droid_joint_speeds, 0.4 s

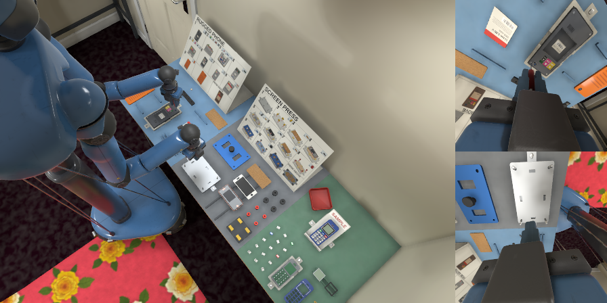R joints 12 -12 125 0 -112 69, 367 -271 135, -1 0 -100, -99 -15 1, 0. L joints -27 7 99 -1 -105 -126, 460 40 98, 0 0 -100, -47 88 0, 14. Torso joints 792. Base. Camera 151 -775 1407, 25 31 -92, 79 -62 0

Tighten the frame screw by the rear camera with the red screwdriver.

[0.00, 0.00, -0.01, 0.00, 0.00, 0.00, 1.00, 0.00, 0.02, -0.02, 0.01, 0.00, 2.13, 0.99, 0.000, 0.000, 0.000, 0.000]
